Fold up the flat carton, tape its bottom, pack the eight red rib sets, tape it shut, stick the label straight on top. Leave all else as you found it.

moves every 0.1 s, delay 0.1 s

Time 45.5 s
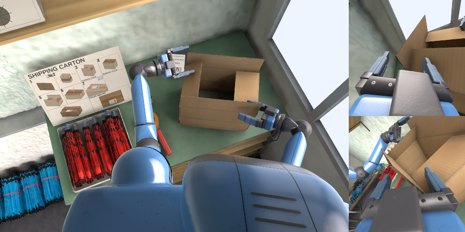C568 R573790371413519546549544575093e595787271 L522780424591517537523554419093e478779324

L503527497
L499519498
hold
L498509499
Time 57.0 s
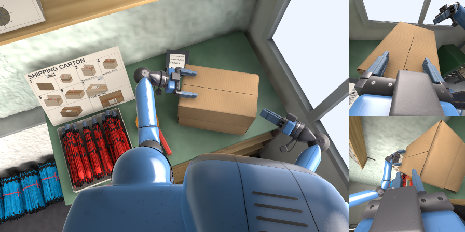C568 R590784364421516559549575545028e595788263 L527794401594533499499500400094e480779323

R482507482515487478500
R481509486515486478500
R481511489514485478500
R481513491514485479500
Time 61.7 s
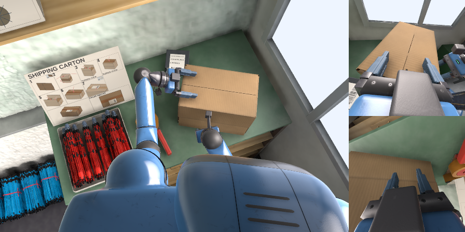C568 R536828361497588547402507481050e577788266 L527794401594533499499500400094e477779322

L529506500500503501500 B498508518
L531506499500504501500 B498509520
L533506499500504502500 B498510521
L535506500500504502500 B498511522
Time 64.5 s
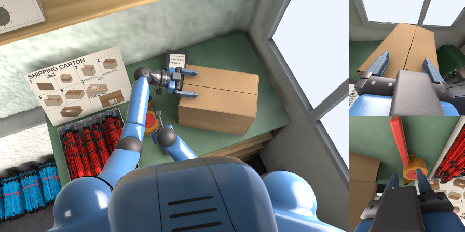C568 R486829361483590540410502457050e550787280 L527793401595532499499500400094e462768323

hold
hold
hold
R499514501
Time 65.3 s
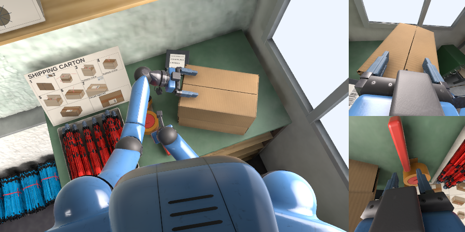C568 R486838362482591538410500457050e550787281 L527793401595532499499500400094e462768323

R501522500
R501520500
R500519500
R500512501
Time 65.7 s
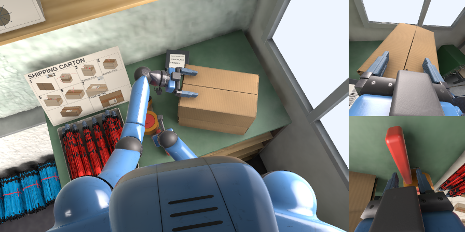C568 R486847362481591538410500456050e550787281 L527793401595532499499500400094e462768323

hold
hold
hold
hold
hold
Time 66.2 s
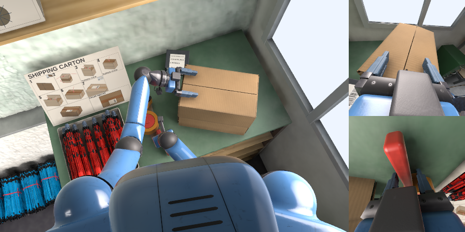C568 R486851362481591538410500456050e550787281 L527793401595532499499500400094e462768323

R500500501500500500460
R500500501500500500460
R500500500500500500460
R500500500500500500460
R500500501500500500469
hold
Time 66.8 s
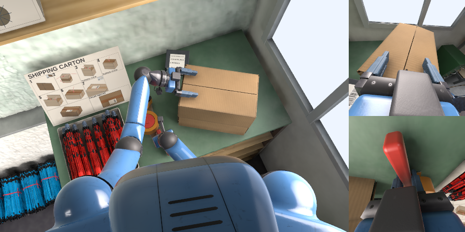C568 R486851362481591538410500456026e550787281 L527793401595532499499500400094e462768323

hold
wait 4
R500491500
R500480500
R499467501
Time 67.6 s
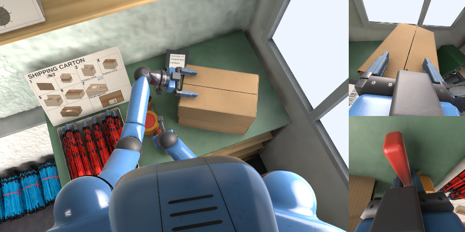C568 R486849362482591537410500456026e550787281 L527793401595532499499500400094e462768323

R501461499501500501500
R507462486505499506500
R514468471509498511500
R519474460512498515500
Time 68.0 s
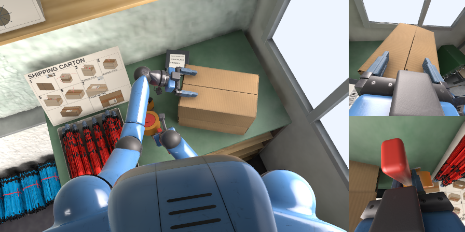C568 R488833357476588541411497455026e553788277 L527793402595532499499500400094e462768323

R523476455514499518500
R525468461512501520500
R527459469509503520500
R528453478508506521500
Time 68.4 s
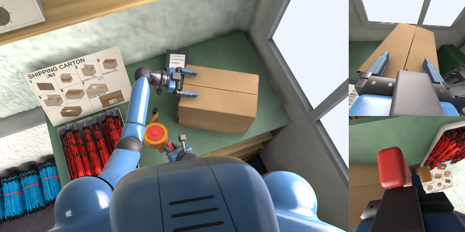C568 R499820339455570556413481453026e577787252 L528793401595532499499500400094e462768323

R529451486507509522500
R530450495505513524500
R531451503503516525500
R532457511501518524500
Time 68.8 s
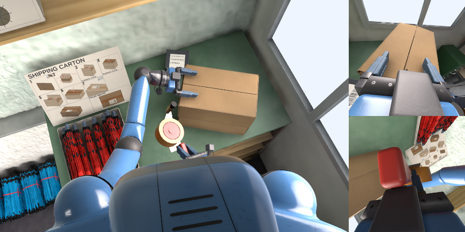C568 R512798333445547570417456465026e590776230 L527793401595532499499500400094e462768323

R531464518500519523500
R530471524499520523500
R531477527497519523500
R532480529497519523500
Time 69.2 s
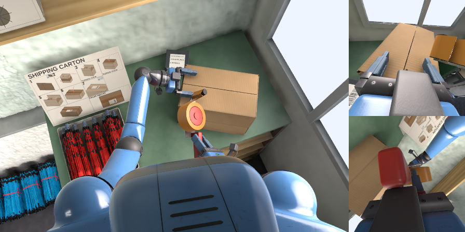C568 R526783341455530584432428490026e583772218 L527793401595532499499500400094e462768323

R533482530497519523500
R535484530497518524500
R536486530497517524500
R536487530497516525500
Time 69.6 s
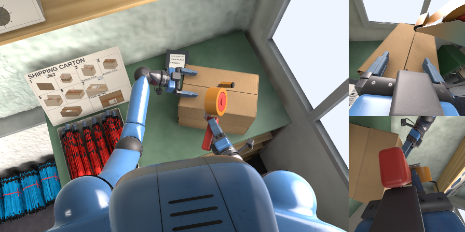C568 R542775354471522593463408510026e568776220 L527793401595532499499500400094e462768323

R537487530497515526500
R538487529497515525500
R539487528497514526500
R539488526498513526500
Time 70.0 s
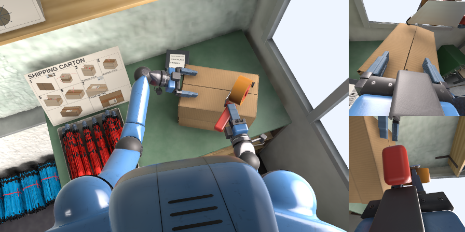C568 R558770366485519597505402520026e559782232 L527793401595532499499500400094e462768323

R539488524498513526500
R538488522497512526500
R537490520496511527500
R538492518496511528500
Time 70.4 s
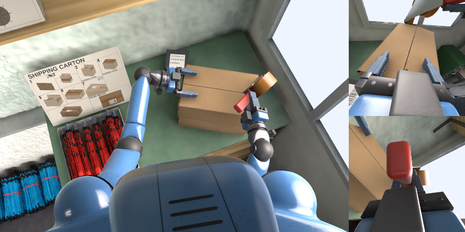C568 R576764376496519598548414518026e556787248 L527793401595532499499500400094e462768323

R538492517497511528500
R537491515497511527500
R536492513497511526500
R536494511497510526500
